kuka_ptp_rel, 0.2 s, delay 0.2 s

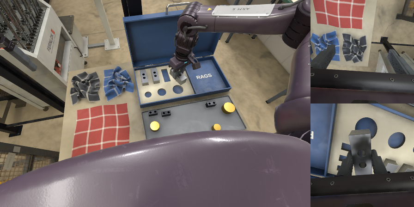R joints 99 39 -114 90 -72 7 117, 521 -216 107, 0 0 -100, -40 92 0, 35. L joints -18 135 27 105 -79 41 127, 445 342 356, 0 0 -100, 0 100 0, 110. Torso joints 767. Base. Head -11 63. Camera 119 -13 637, 44 -9 -89, -20 -98 0

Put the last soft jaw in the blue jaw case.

R: PTP_REL {A1 -1.62, A2 -4.74, A3 1.28, A4 -7.16, A5 -0.82, A6 0.77, A7 5.18}
R: GRIP(0.0)
L: PTP_REL {A1 0.09, A2 -0.06, A3 -0.01, A4 0.09, A5 -0.04, A6 -0.02, A7 0.02}
